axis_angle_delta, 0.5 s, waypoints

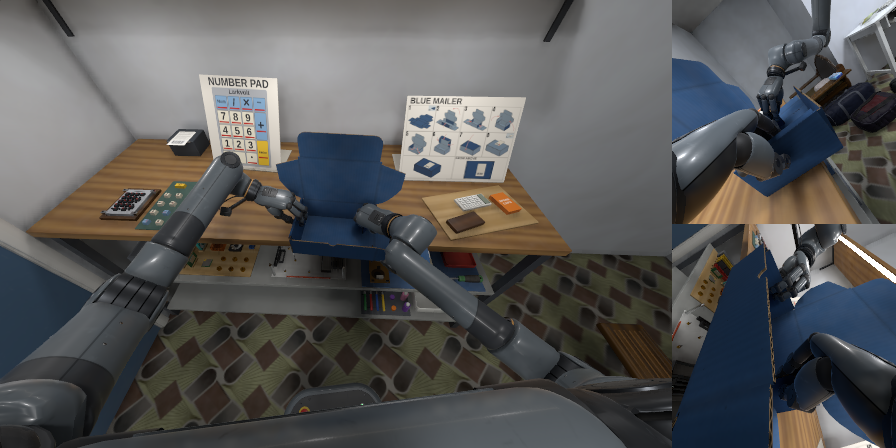R 569 -144 903, 55 -11 -83, 58 76 28, 0, tips 11 40 121, 24 51 125, 6 53 126, -14 43 56. L 592 78 912, -6 -34 -94, 18 92 -35, 7, tips 16 -48 121, 26 -71 124, 6 -72 123, -14 -43 56. Base. Head -6 49. Camera 124 -6 1434, 65 -7 -76, -10 -100 0

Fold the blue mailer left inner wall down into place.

right position: 0.0 -0.1 -1.4; rotation: 0.09 1.00 0.02 1.3; thumb: 0.8 2.4 -1.1; index: -0.1 -1.6 -0.8; middle: 0.0 -1.8 -1.0; ring: 0.0 0.0 0.0
left position: 0.2 0.0 -2.4; rotation: 0.07 0.71 -0.71 0.7; gripper: 0.0; thumb: 0.2 -0.2 0.0; index: 0.0 -0.1 0.0; middle: 0.0 0.0 0.0; ring: 0.0 0.0 0.0
base: 0.0 0.0 0.0
head: -0.1 0.0
